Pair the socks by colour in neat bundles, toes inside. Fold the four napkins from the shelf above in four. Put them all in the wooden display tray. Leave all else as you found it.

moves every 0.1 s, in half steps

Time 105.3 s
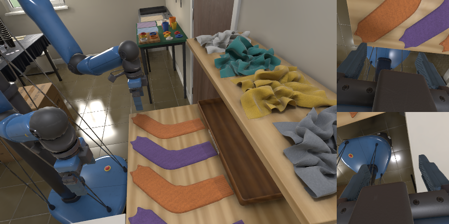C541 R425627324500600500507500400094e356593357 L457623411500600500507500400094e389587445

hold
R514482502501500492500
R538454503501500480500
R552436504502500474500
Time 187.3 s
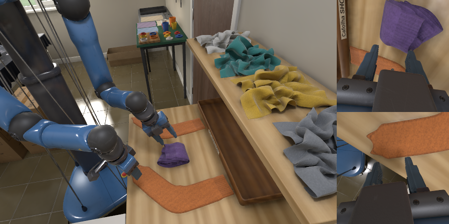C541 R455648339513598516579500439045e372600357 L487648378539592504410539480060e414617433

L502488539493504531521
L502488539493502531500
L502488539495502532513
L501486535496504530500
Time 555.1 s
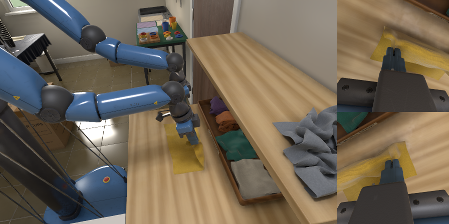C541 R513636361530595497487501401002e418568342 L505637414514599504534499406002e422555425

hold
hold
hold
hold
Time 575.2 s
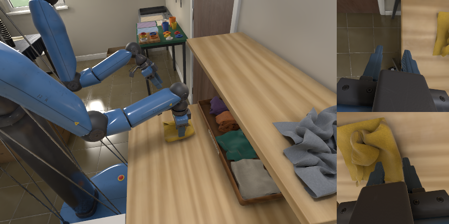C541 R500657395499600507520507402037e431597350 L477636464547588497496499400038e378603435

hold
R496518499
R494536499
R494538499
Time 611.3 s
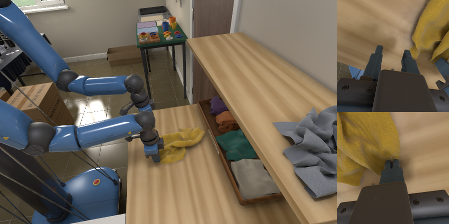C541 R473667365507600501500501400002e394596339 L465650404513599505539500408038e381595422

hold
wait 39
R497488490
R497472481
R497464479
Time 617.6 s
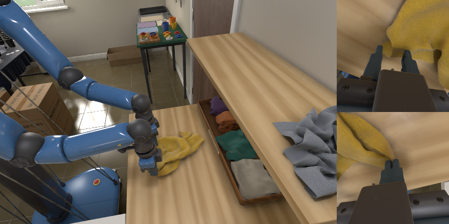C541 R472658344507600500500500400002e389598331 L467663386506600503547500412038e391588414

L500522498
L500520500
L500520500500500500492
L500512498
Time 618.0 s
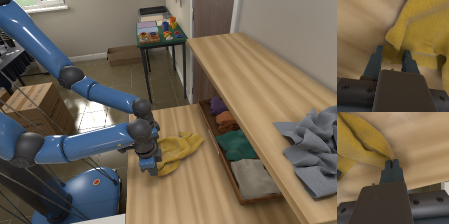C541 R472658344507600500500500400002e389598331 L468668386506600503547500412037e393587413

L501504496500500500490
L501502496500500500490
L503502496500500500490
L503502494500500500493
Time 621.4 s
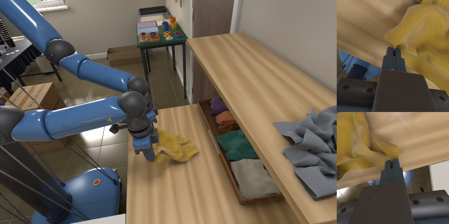C541 R472633344507600500500500400002e389574331 L468643384506600503547500412002e394561412

hold
hold
R497484504501500494500 L496472516503506494500
R497470508501502490500 L491446531504512488500
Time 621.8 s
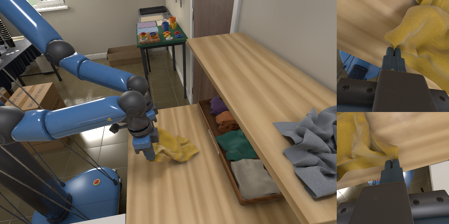C541 R473633344508600500500500400002e388574331 L468642384506600503547500412002e392563413

R496466512500502488500 L487436536506512489500
R496466512500502488500 L486436538506512489500
R498468512500502488500 L491436537506512489500
R499466510500502488500 L491438535506512489500
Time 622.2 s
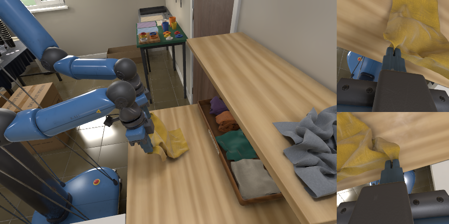C541 R472624347518598500498500400002e383576331 L466627393517598506537499407002e381570418

R489456506500502488500 L485438522506508489500
R481444503500500488500 L478440509506504489500
R475440502500500488500 L475438504506504489500
R475438502499502490500 L475438504503504490500
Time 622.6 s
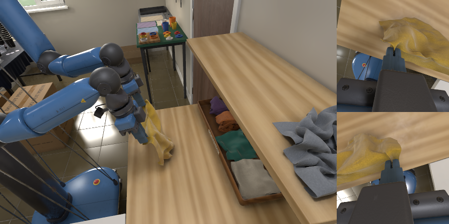C541 R468613348527596500498500400002e377577330 L462613397526596509532500405002e374573421

R475438502499502490500 L475438504503502490500
R477440503500502488500 L477440505506502489500
R482446501500500486500 L482446501506502487500
R484452500500500486500 L486452500504500486500
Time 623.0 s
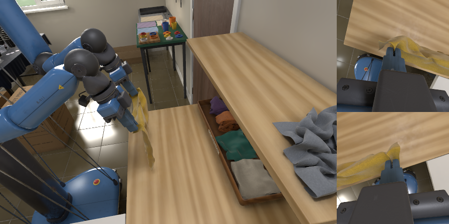C541 R464601349535594499497500400002e372578330 L457601397534593511531500405002e368575422

R484454498500500486500 L484454498504500486500
R484454498500500486500 L484454498504500486500
R484454498500500486500 L484454496506500487500
R486458498498500486500 L486458498506500487500
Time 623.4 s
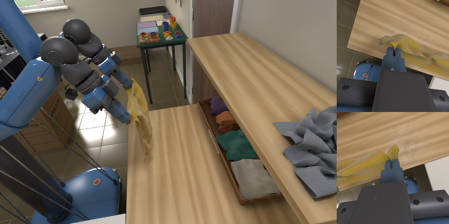C541 R460589348547588499497501400002e367579328 L453589397545588514531500405002e365576421

R492474499 L492474499
R498492500500500498500 L498492500500500498500
R502500500
hold
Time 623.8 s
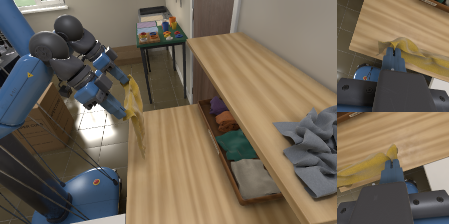C541 R459586348550587499497500400002e365579328 L452586397548586515531500405002e364576421

L500500500
hold
hold
hold
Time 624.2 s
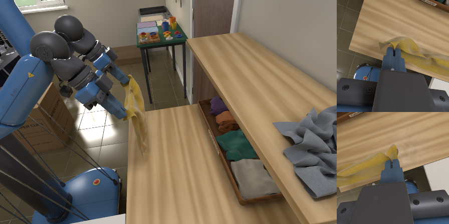C541 R459586348550587499497500400002e365579328 L452586397548586515531500405002e364576421

hold
hold
hold
hold
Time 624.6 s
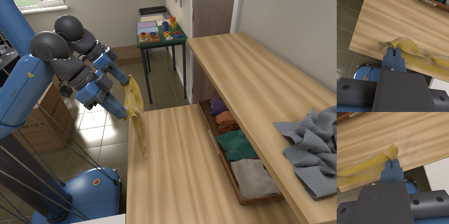C541 R459586348550587499497500400002e365579328 L452586397548586515531500405002e364576421

hold
hold
hold
hold
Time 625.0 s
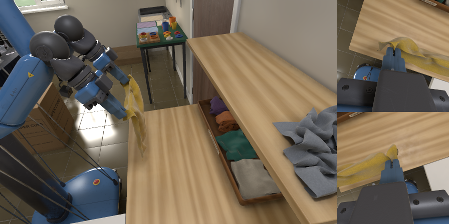C541 R459586348550587499497500400002e365579328 L452586397548586515531500405002e364576421

hold
hold
hold
hold
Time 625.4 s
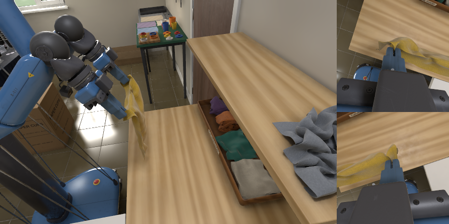C541 R459586348550587499497500400002e365579328 L452586397548586515531500405002e364576421

hold
hold
hold
hold
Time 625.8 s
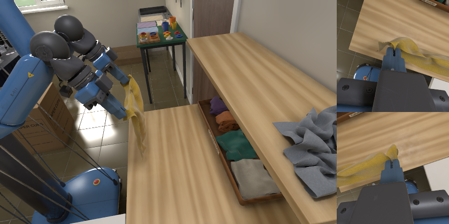C541 R459586348550587499497500400002e365579328 L452586397548586515531500405002e364576421

hold
hold
hold
R498500498
R493504491500504502500 L495504493499500504500
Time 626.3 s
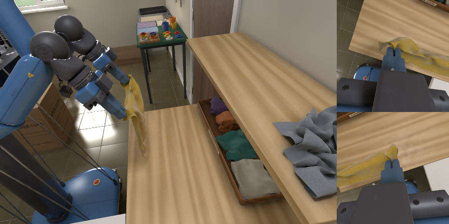C541 R459586348550587499497500400002e365579328 L452586397548586515531500405002e364576421

R490510482501506506500 L488510484497498508500
R487512478501506508500 L486512482497498508500
R485512476501506508500 L486512482497500508500
R487512478501506506500 L486512482497498510500
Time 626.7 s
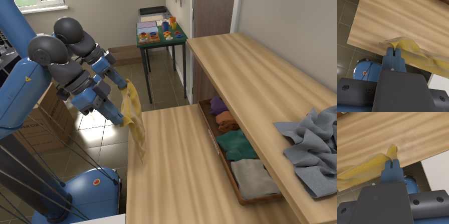C541 R456589343545589497492501400002e364579327 L449589393543589514531500405002e365576420

R487512478501506506500 L486512482497498510500
R487512478499506508500 L486512482497498508500
R487512478499508508500 L486512482497498508500
R487512478501508508500 L486512482497500510500
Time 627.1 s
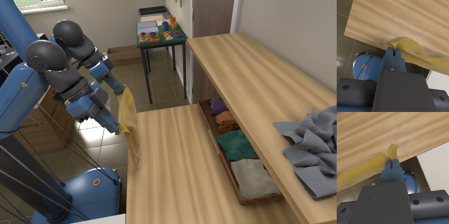C541 R453592338540591495487500401002e363579327 L446592389536592513533500406002e366576419

R489510480501506506500 L488510482497500508500
R494506489 L494506489499498504500
R497502495
hold
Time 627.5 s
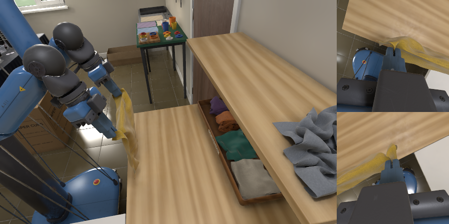C541 R452593335537593495484501401002e362579326 L445593386533594512534500406002e366575418

hold
hold
hold
hold
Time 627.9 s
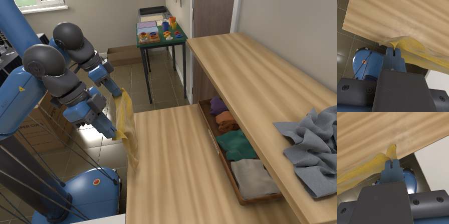C541 R452593336537593495484500401002e362579326 L445593387533594512534500406002e366575418

hold
hold
hold
hold
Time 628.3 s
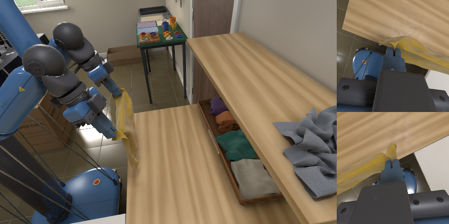C541 R452593336537593495484500401002e362579326 L445593387533594512534500406002e366575418

hold
hold
hold
R500500500506510503500
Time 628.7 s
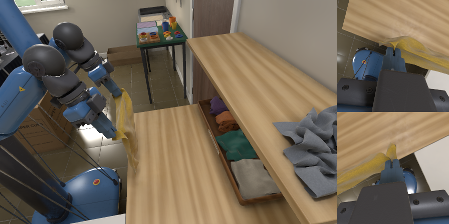C541 R452593336537593495484500401002e362579326 L445593387533594512534500406002e366575418

R500500498510522503500
R499500496512524504500
R499500496512524504500
R501500496512524504500
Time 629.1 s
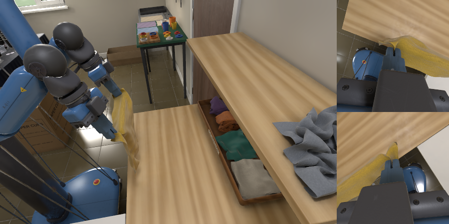C541 R452593335534594496468508406002e364579327 L445593386533594512534500406002e366575418

R501500496512524502500
R499500496512524502500
R499500496510522503500
R499500496506514503500
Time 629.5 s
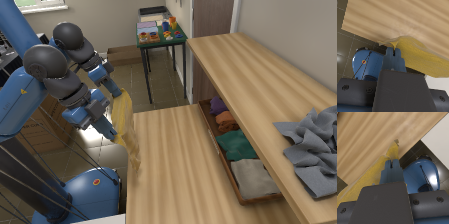C541 R451594335531595499452515414002e365579327 L445593386533594511534500406002e366575418

R498500498502506500500
hold
hold
hold
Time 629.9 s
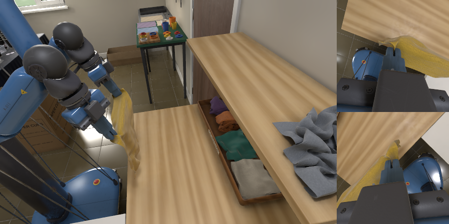C541 R451594335531595500450516415002e365579327 L445593386533594511534500406002e366575418

R501500496
hold
hold
hold
R502516498498500502500 L499518504499500504500
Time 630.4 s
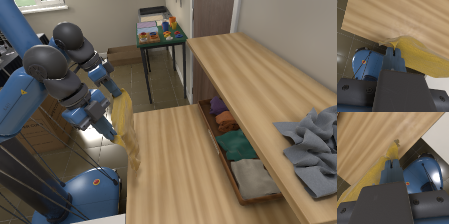C541 R452594335531595500450516415002e365579327 L445594386533594511533499406002e366575418

R502534498497498506500 L501536504499500506500
R502542500497496508500 L503542505499500506500
R506542501497496506500 L505542505499500506500
R514542502497494506500 L514542504499498506500
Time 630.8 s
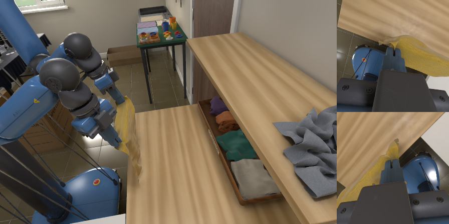C541 R453603335526597500452513413002e365579327 L446603386528595510533500406002e366576419

R522542501497494506500 L521544505497498508500
R526542502497494504500 L527544506497500508500
R530542504497494504500 L529542506499500506500
R534540505497492504500 L533538507499500504500
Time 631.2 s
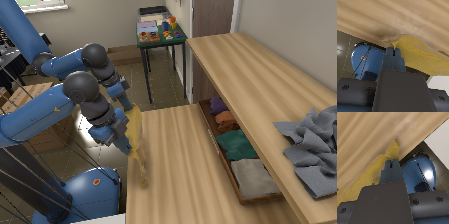C541 R459613336522598499456510411002e369579327 L452612387523597508534500406002e369575419

R538538505497492504500 L537536507499502504500
R540536506497492504500 L539536508497502504500
R540534506497492504500 L539536508497500504500
R540534506495494503500 L539536508499502504500
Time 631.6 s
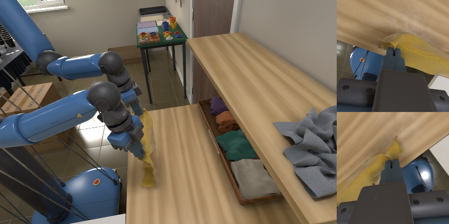C541 R467621337519598499461507408002e377577328 L460621388520598507533500406002e376572418

R540536506495494503500 L539536508499502504500
R540536506497492504500 L540534506499502504500
R540534506497492504500 L540534506499502504500
R538534505497492504500 L539534508497500504500
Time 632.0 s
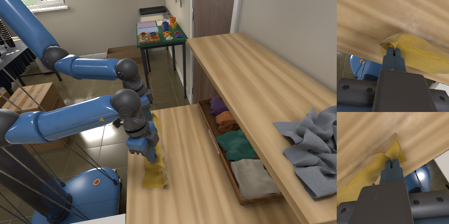C541 R476629339516599498466503406002e386575330 L469629390516599506531500405002e384568416

R538534505497492504500 L540536506497502504500
R540534506498494502500 L540536506
R536530505498494502500 L536532505500502502500
R522518503498496502500 L522518503
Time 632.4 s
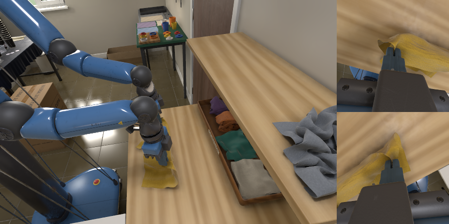C541 R484636340513599497470501404002e396571331 L477636391514599505530500405002e395562414

hold
L498498500498500500500
hold
hold
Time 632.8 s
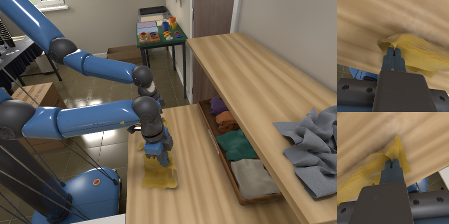C541 R484636340514599496470501404002e398570331 L477636391514599504530499405002e396561414

hold
hold
R482478497501502496500 L484476498503504496500
R462454495503504494500 L464452495503510494500
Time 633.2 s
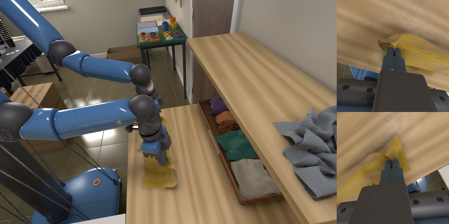C541 R482633340515599497469502405002e395571331 L476633390516599504528500404002e393563415

R452442493503504492500 L451444493501512492500
R452442493503506492500 L451444493501512492500
R454446495503506492500 L455444491503510492500
R456448494503506494500 L459446492503510492500
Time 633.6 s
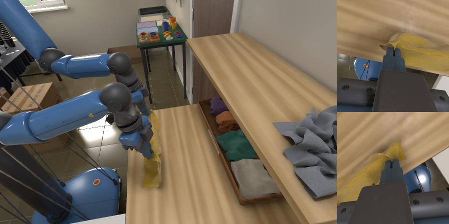C541 R472620338521598499466506406002e383576329 L465620389523597504520499402002e380570417

R458448494503504494500 L459448492503512494500
R460448494503504494500 L461448492503512494500
R466446495501506492500 L467446493505514493500
R472446496501506492500 L473446494505516491500
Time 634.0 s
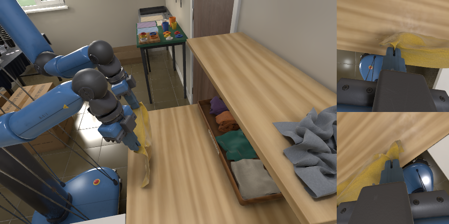C541 R464608337527596499462510408002e374578328 L457608387529596504510501400002e372574419

R476446497501504492500 L475446494508516489500
R478448497501504492500 L479446495508514489500
R478446497501504492500 L479448495507516491500
R478446497501504492500 L479446495507516491500
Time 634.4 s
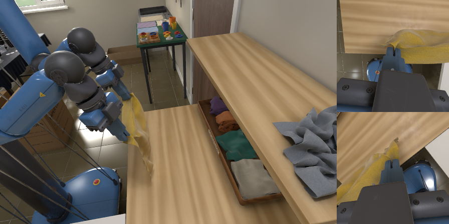C541 R459596336533594500460513409002e370579327 L452596386537593505498506400002e368575419

R478448497501504490500 L479446495507516491500
R480450497501504492500 L479450495507514491500
R486470498501502496500 L486470498505508495500
R496490499
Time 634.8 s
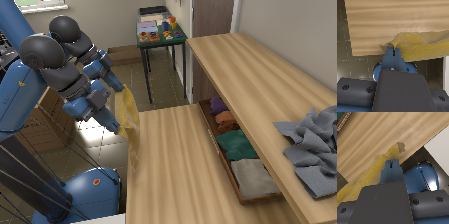C541 R455588336538593500459516410002e368579327 L448588385542590505490511401002e366575419

L502500500
hold
hold
hold
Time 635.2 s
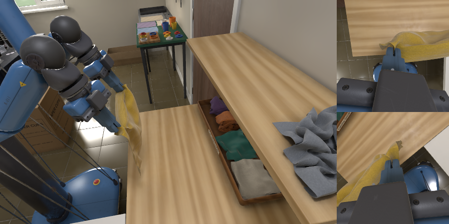C541 R455588336537593500459516410002e368579327 L449588385542591506490511401002e366575419

hold
hold
hold
hold
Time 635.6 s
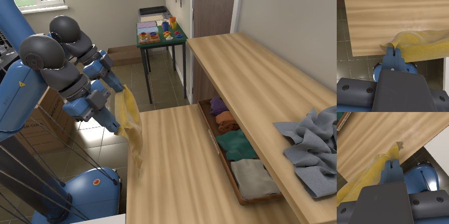C541 R455588336538593500459516410002e368579327 L448588385542591506490511401002e366575419

hold
hold
hold
hold
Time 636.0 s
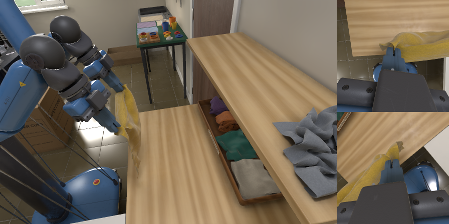C541 R455588336537593500459516410002e368579327 L449588385542591506490511401002e366575419

hold
hold
hold
hold
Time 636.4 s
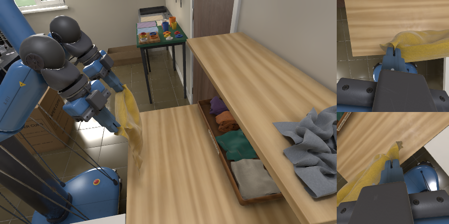C541 R455588336537593500459516410002e368579327 L449588385542591506490511401002e366575419

hold
hold
hold
hold
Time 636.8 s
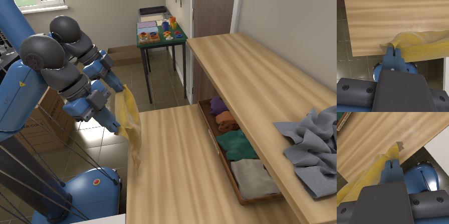C541 R455588336537593500459516410002e368579327 L449588385542591506490511401002e366575419

hold
hold
hold
hold
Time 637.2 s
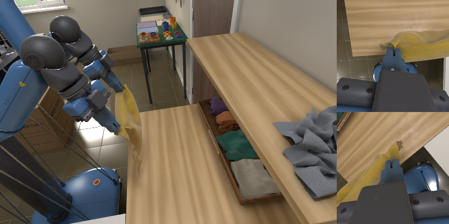C541 R455588336537593500459516410002e368579327 L449588385542591506490511401002e366575419

hold
hold
hold
hold
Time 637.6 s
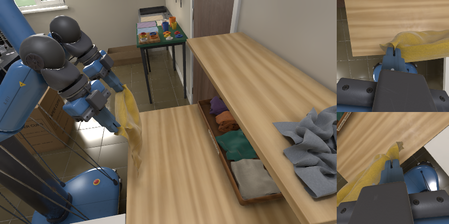C541 R455588336537593500459516410002e368579327 L449588385542591506490511401002e366575419

hold
hold
R494514497499502504500 L494514499499502504500
R490530497499502508500 L490530499499502508500
